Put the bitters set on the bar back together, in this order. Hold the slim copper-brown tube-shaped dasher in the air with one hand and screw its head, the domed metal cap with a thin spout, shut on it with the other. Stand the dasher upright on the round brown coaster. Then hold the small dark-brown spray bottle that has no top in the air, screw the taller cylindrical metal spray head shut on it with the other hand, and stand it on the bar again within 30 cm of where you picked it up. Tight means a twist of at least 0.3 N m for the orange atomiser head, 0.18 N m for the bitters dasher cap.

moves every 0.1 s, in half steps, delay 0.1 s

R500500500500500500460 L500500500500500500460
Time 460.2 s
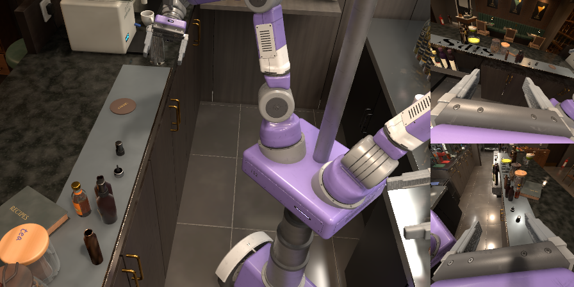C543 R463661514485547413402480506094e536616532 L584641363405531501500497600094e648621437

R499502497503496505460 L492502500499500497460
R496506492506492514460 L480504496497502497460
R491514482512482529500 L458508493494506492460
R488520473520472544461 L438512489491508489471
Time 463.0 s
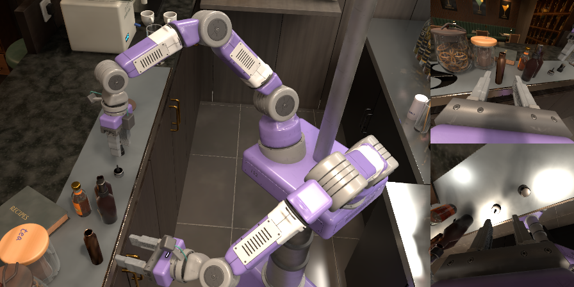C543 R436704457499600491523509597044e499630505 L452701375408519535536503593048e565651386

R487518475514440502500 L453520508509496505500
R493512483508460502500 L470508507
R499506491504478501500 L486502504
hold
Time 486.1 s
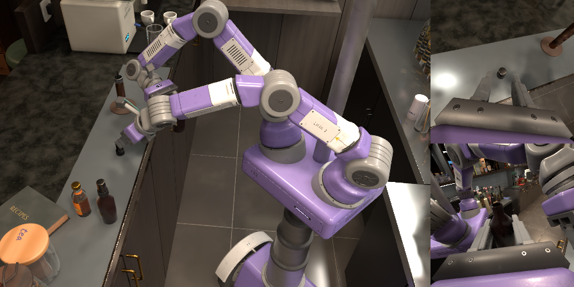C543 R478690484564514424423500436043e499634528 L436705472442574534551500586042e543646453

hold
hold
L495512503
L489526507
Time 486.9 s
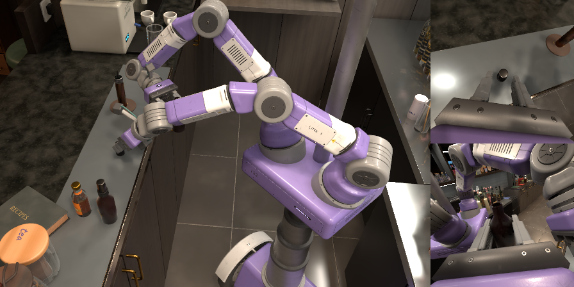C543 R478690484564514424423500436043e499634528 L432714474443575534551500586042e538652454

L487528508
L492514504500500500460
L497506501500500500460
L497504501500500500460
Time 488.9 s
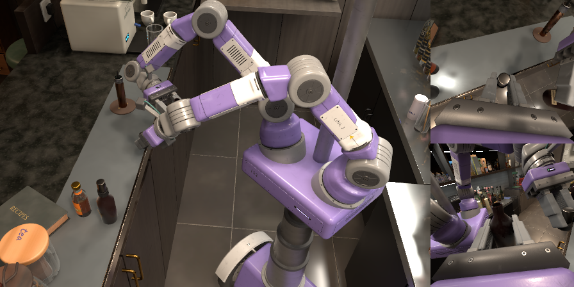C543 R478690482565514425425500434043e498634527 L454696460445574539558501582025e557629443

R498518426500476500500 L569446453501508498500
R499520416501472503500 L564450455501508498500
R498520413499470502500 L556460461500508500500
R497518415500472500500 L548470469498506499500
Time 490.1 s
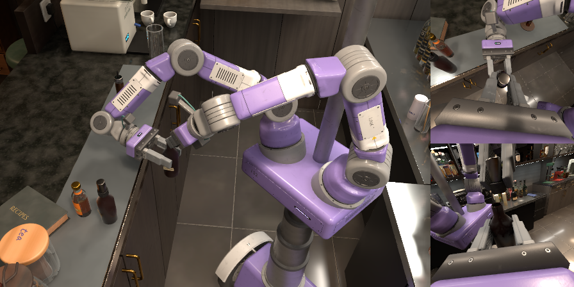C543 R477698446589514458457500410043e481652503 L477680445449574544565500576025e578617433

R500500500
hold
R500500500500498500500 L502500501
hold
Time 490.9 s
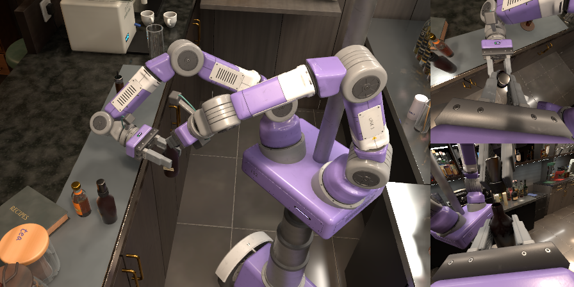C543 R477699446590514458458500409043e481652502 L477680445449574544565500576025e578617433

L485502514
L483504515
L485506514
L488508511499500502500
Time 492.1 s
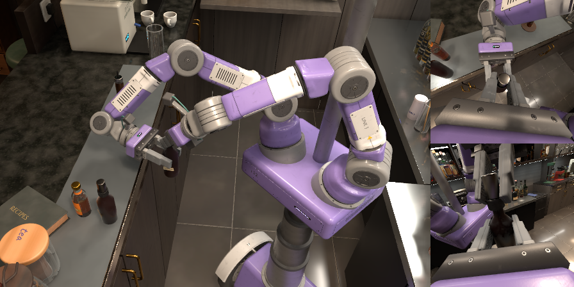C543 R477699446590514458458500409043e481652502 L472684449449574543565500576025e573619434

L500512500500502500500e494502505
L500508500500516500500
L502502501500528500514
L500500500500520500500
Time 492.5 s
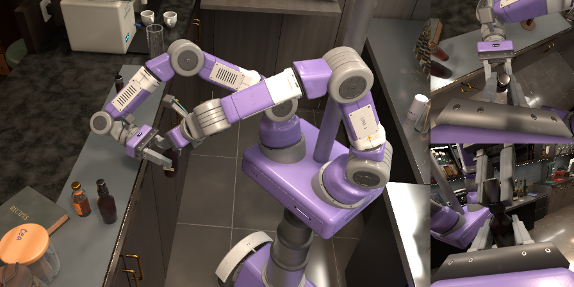C543 R477699446590514458458500409043e481652502 L472686449451574546568500573025e572620434

hold
R501498503498500499500 L502500501
hold
hold
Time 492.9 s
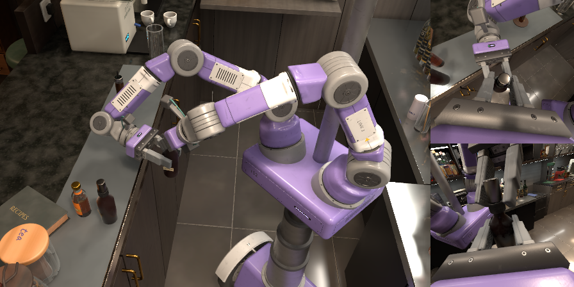C543 R477699446590514458458500409043e481652502 L473686449455574550575500567039e570621433

L498500499499500497500
L497502501491496489500
L499502502481492481500
L499502504474488475500
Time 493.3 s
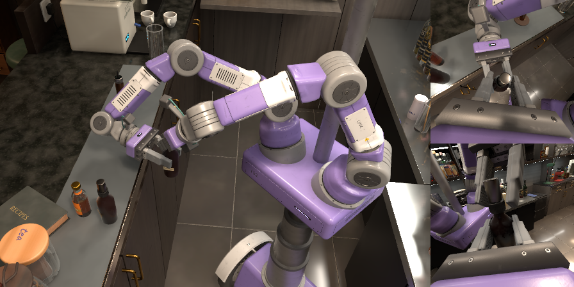C543 R477699446590514458457500409043e481652503 L472686449457577547574499567039e569621434

L499502502471486472500
L500504500470484468500
L501504498471484466500
L501506498471484466500
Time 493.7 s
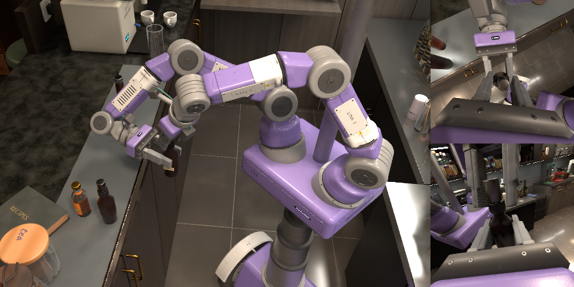C543 R477699447590514458457500409043e481652502 L472686450469590529568500573039e563625446

L503506497472486468500
L505504497478488470500
L505504497483488474500
R501500498 L503504497490492484500
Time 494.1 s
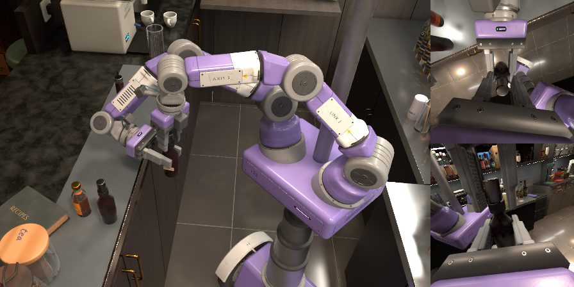C543 R477699447590514458457500409043e481652502 L473687449493600505558500581039e551635453

L501502498495498494461
hold
hold
hold
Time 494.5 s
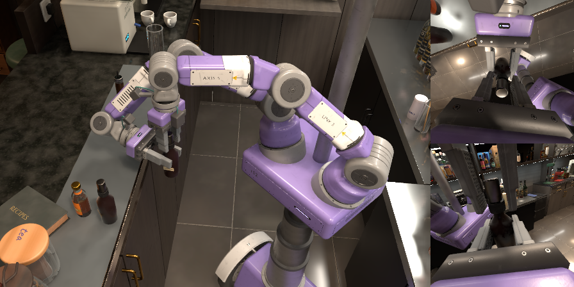C543 R477699446590514458457500409043e481652502 L473688449500600500555500583039e547640454

hold
hold
L500500500500504500500
L500500500500526500500
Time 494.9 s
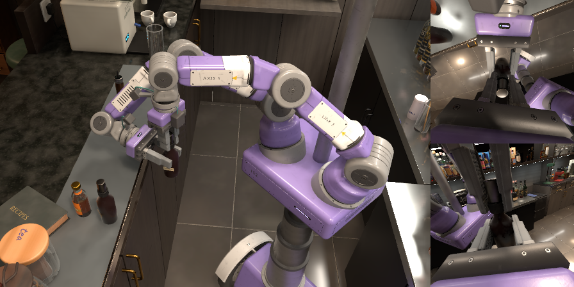C543 R477699446590514458457500409043e481652502 L473688448500600500555500583025e547640453

L500500500500552500500
L500500500502580501500
L500500500502602501500
L500500500500612500500
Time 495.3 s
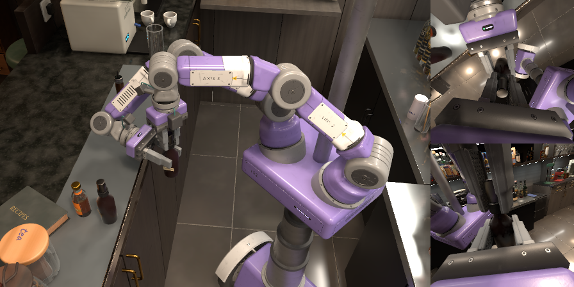C543 R477699446590514458457500410043e481652502 L473688449501600500581499558025e547639452

L500500500500614500500
L500500500502614501500
L500500500502614501500
L500500500502614501500
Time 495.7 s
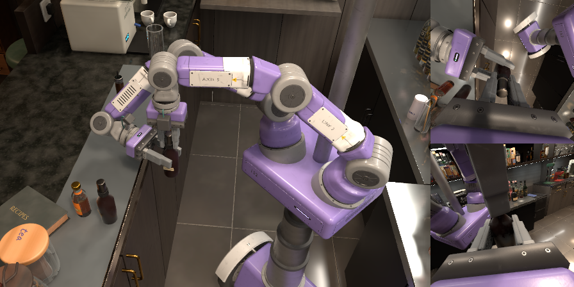C543 R477699446590514458457500410043e481652502 L473688449501600500597499478025e548638449

L500500500502614501500
L498500499502614501500e499500491
L498500499500614500500
L499500502500612500500
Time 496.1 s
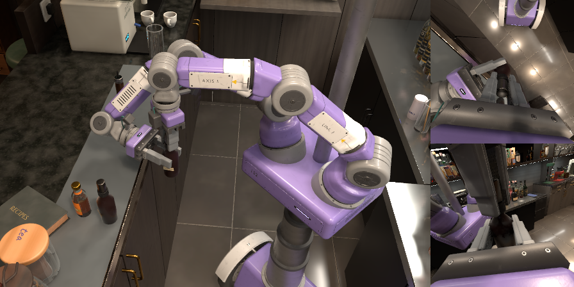C543 R477699446590513458457501410043e481652502 L474688448500600500547500412025e548638446

L499500502502612501500
L500500500502614501500
L499500502502614501500
L499500502500614500500
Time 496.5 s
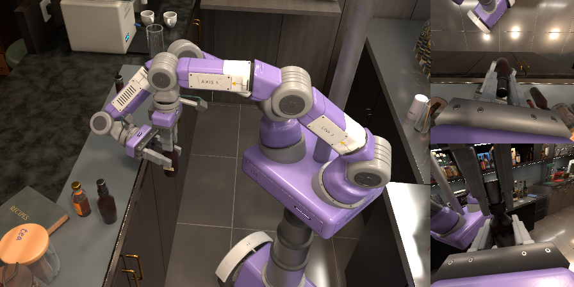C543 R477699447590513458457501410043e481652502 L473688448500600500476500403025e548638443

L499500502500614500500
L499500502503614499500
L499500502503614499500
L499502502500614500500
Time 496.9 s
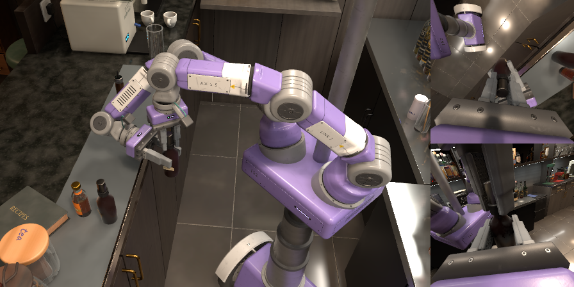C543 R477698447590513458457500409043e481652502 L473688448500600500407500464025e547638439

L499502502500612500500
L501500503500602500500
L501500503500590500500
L501500503500574500500
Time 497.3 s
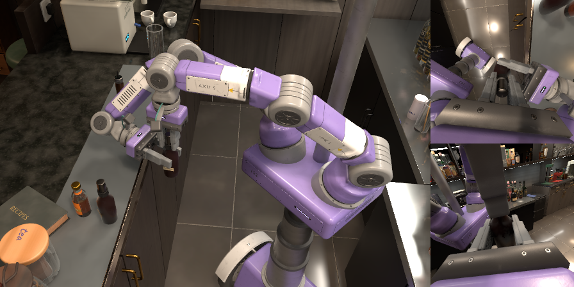C543 R477699446589513457456500410043e481652503 L473688448500600500409500542025e547639436

L500500500500556500500
L498500499500540500500
L498500499500530500500
L500500500500518500500
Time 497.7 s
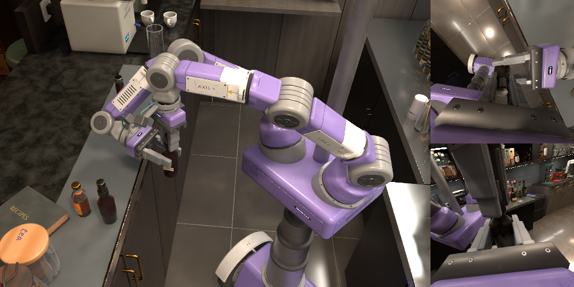C543 R477699446589513457456500410043e481652503 L473688449500600500435500576025e546640435

hold
hold
L499500502500502500517
hold
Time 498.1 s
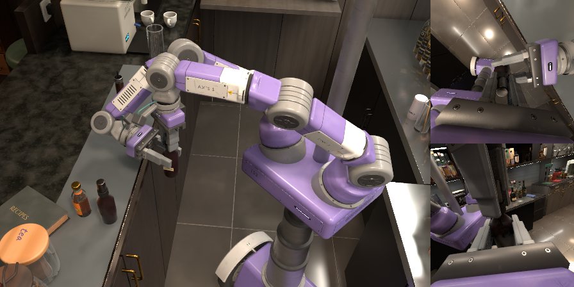C543 R477699446589514456456500410043e481652503 L473688448500600500440500580025e546640434

hold
hold
L501500498
hold
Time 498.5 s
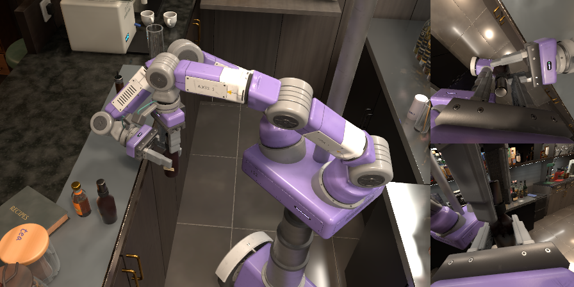C543 R477699446590514458458500409043e481652502 L473688449500600500440500580042e546640435

L500498500
L500488500
L500476500
L499458496501500503500
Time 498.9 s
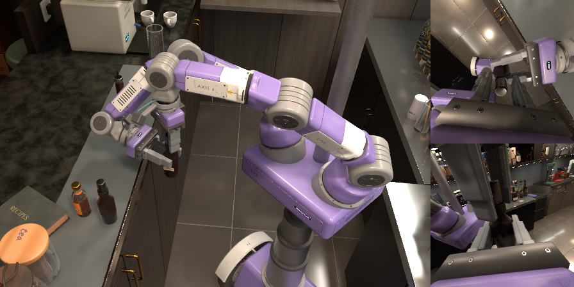C543 R477699446590514458458500409043e481652502 L473687449500600500441500580042e546640435

R498498499 L499444489
R488498498500506500500 L497442476500500508500
R471500493500514500500 L495452463500500515500
R442502486499528502500 L492464445502500521500
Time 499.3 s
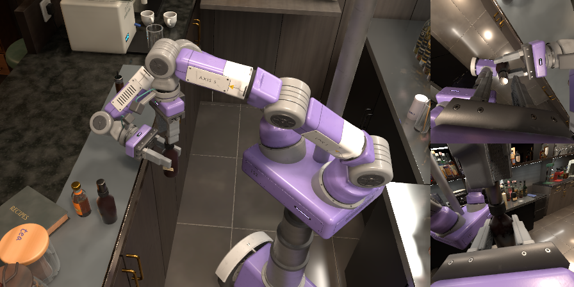C543 R476698446589514457456500410043e481652503 L473677446497600500441498580042e546640436

R416502480499540502500 L493476437501500523500
R400502479499546502500 L493486448500500519500
R393504479497550501500 L495492469500500513500
R391510478497550501500 L496496486
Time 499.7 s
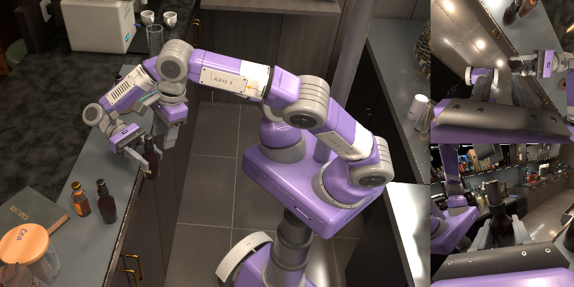C543 R460699442575515435435499424043e478656505 L471671434482598501442488580042e554633427

R395514480497548501500
R413520483497540501500
R437524488498530499500
R463526492500518500500
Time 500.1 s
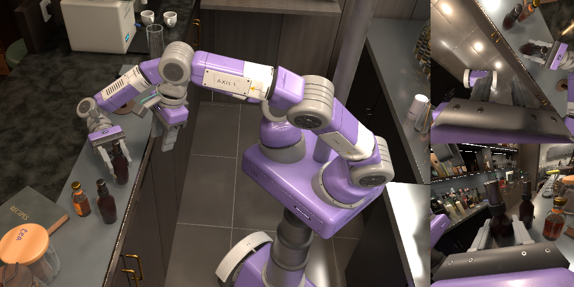C543 R439702438549514414413497450043e476663507 L471670432479598501442487580042e555632426

R482526497500510500500
R494518500
R498510499500500500525
R500504500
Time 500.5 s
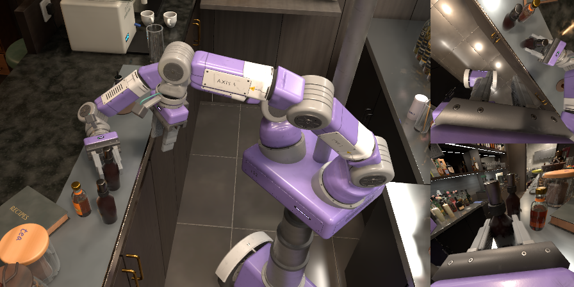C543 R433707438541513410409497458043e474666508 L471670432479598501442487580042e555632426

hold
hold
hold
hold
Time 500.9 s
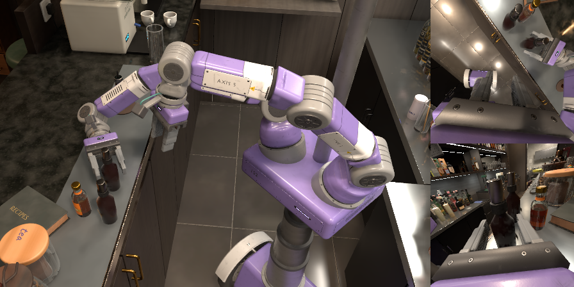C543 R433708437542514410409497458061e474667507 L471670432479598501442487580042e555632426

hold
R495498509
R489498522
R480494542
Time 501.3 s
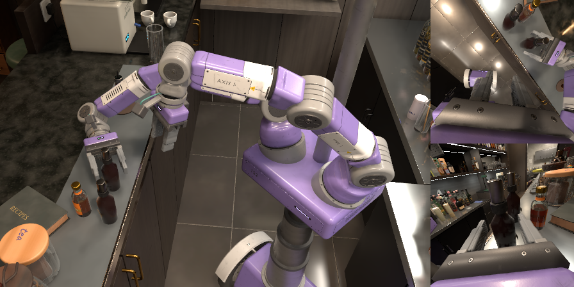C543 R433708438542514410409497458068e474667508 L471670432479598501442487580042e555632426

R476488557
R471478566
R472470562
R479472546
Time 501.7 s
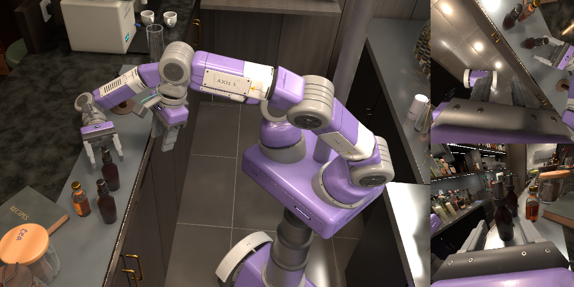C543 R429706448542514410409497458068e473671512 L471670432479598501442487580042e555632426

R487478529
R494488513
R499496504
hold
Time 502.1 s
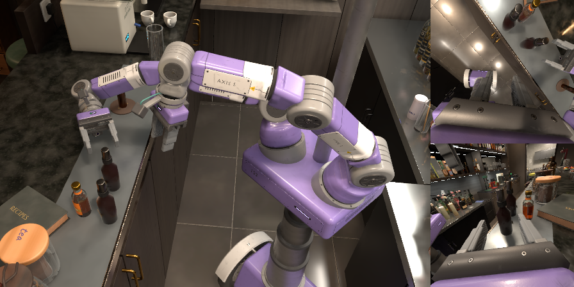C543 R425700457542514410409497458068e473673514 L471670432479598501442487580042e555632426

hold
hold
hold
hold
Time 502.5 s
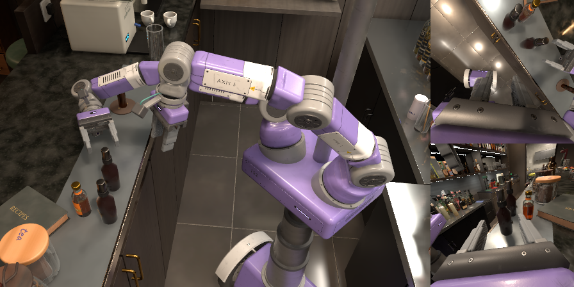C543 R425700457542514410409497458068e473673514 L471670432479598501442487580042e555632426

hold
hold
hold
hold
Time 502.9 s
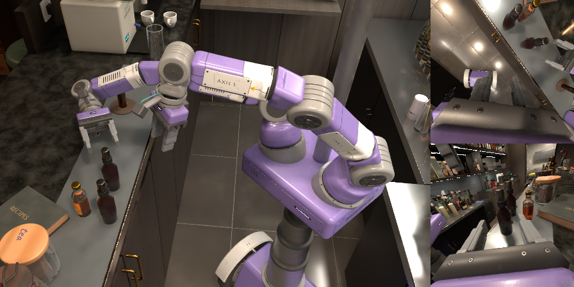C543 R425700457542514410409497458068e473673514 L471670432479598501442487580042e555632426

done
